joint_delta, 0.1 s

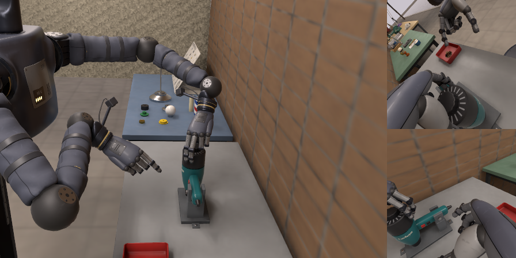R joints 49 26 -87 134 -5 -104 142, 425 -4 191, 45 55 -71, 77 -63 0, 58, tips 15 -3 124, 15 97 125, 6 43 74, -10 40 66, -21 39 60. L joints 88 35 -103 75 129 -64 -77, 557 129 175, -1 1 -100, 22 97 1, 87, tips 15 4 124, 24 -98 125, 6 -98 125, -10 -40 65, -22 -39 59. Torso joints 739. Camera 612 -1001 735, -5 92 -39, 100 8 5

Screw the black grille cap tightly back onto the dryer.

R499501499499499501501499t500500500i499500501m499500500r500500499l500500500 L542563439635409698789501t500501500i500501500m500500500r500500500l500500501
